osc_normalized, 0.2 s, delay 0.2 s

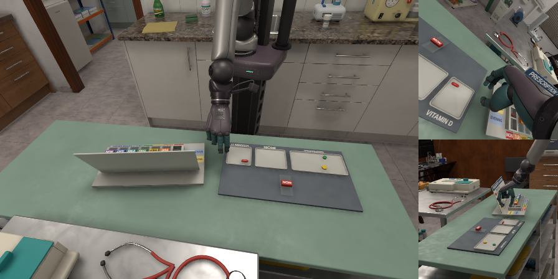R 530 154 894, 0 0 -100, 92 40 0, 27, tips 15 25 124, 24 68 126, 6 68 125, -10 40 66, -22 39 59. Base. Camera 988 385 1414, -61 -38 -69, -50 87 -4

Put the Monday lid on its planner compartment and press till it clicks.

[0.008, 0.288, 0.003, -0.002, -0.004, -0.029, 0.42, 0.000, 0.000, 0.000, 0.000, 0.000, 0.000, 0.000, 0.000, 0.000, 0.000, 0.000, 0.000, 0.000, 0.000, 0.000, 0.000, 0.000, 0.000]
